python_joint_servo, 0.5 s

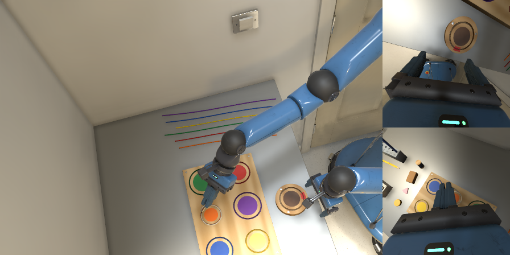R joints -8 55 42 16 -56 157, 851 -61 1011, 62 31 -72, 45 -89 0, 3. L joints -17 15 102 7 -106 -163, 525 53 901, 15 -16 -98, -6 -99 15, 94. Torso joints 681. Camera 894 424 2384, -7 -48 -88, -90 40 -15
right.servo_j([-0.135, 0.962, 0.739, 0.271, -0.980, 2.744])
right.gripper.move(0.003)
left.servo_j([-0.298, 0.269, 1.784, 0.116, -1.858, -2.849])
left.gripper.move(0.094)
torso.move(0.681)

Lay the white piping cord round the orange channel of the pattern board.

right.servo_j([-0.141, 0.821, 0.913, 0.257, -1.024, 2.765])
right.gripper.move(0.004)
